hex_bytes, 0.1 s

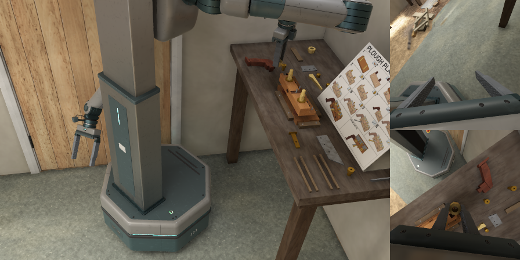R 382 919 1448, -1 100 0, 54 0 84, 33. L -498 1454 1354, -18 77 -61, -79 26 56, 128. Base. Camera 1845, 2 67 74, 100 -3 0

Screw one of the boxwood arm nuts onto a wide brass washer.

7B87F37947F87F7729D17800800800800800800000800800800
